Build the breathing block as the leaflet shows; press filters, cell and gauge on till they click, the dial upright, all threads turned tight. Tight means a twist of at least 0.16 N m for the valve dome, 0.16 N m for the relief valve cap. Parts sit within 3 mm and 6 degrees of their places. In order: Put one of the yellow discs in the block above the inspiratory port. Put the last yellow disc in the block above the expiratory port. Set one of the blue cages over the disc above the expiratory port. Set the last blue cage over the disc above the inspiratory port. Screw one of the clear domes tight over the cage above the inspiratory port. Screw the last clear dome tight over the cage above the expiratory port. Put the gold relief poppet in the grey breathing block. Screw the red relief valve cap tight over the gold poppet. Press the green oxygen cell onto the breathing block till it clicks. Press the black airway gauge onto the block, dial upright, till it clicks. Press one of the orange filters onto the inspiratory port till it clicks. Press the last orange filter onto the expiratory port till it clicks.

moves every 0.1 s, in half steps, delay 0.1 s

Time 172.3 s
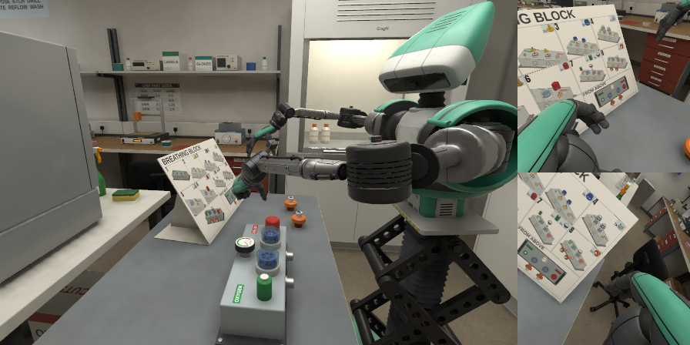C516 R502562537500600500401500512096t515488623i521606624m504606625r487607622l472604602e605523563 L495580456535581547580501440057t515489624i524417625m506417626r490460566l478461560e546529351

B499500500
B491500500
B476500500
B459500500
B447500500
L516490499 B443500500
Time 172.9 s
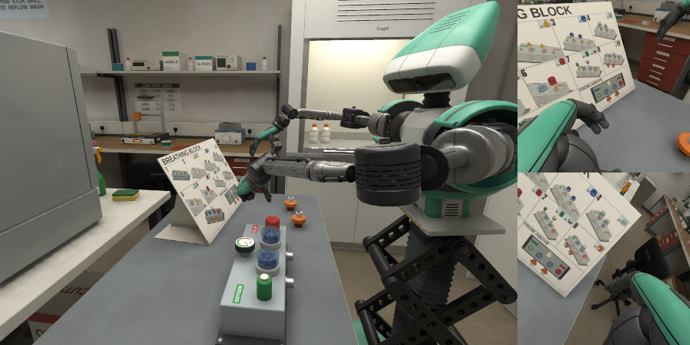C516 R508563536501600500401501512096t515488623i521606624m504606625r487607622l472604602e613523563 L501581455536581547580500440057t515489624i524417625m506417626r490460566l478461560e554529350

L508496500500500502500 B446500499
B456500499
B472500500
B489500501
hold
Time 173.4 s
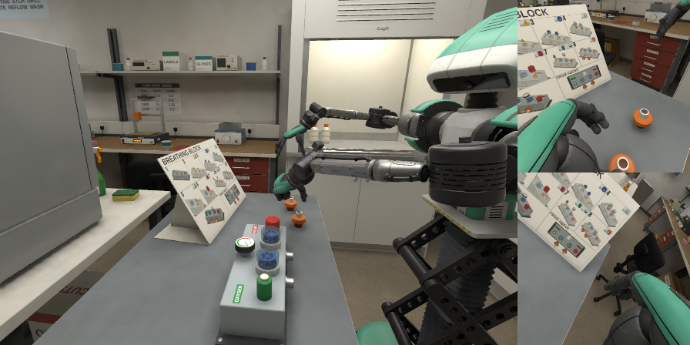C516 R536561533500600500401500512096t515488623i521606624m504606625r487607622l472604602e637523560 L528580452534581547580501439057t515489624i524417625m506417626r490460566l478461560e578528347

hold
hold
hold
hold
hold
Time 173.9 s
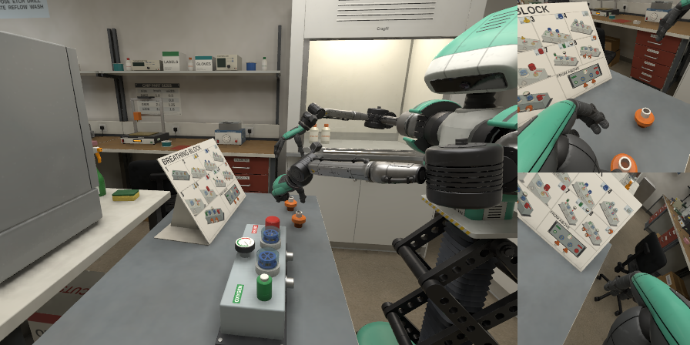C516 R534562533501600500401501512096t515488623i521606624m504606625r487607622l472604602e637523560 L527580452535581547580501440057t515489624i524417625m506417626r490460566l478461560e578528347

hold
hold
hold
hold
Lt500501500i500498500m500502499
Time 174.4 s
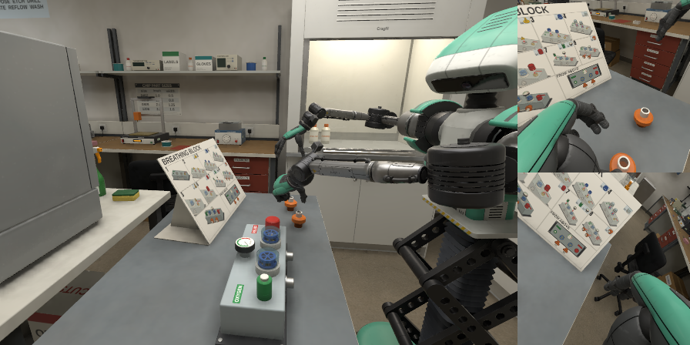C516 R534562533500600500401500512096t515488623i521606624m504606625r487607622l472604602e637523560 L527580452535581547580501440057t515489624i524417625m506417626r490460566l478461560e578528347

Lt500507501i498491501m499516493
Lt500515500i495484500m499530477
Lt500519499i493481499m500534462
Lt500516498i494487498m501522462
Lm501509477
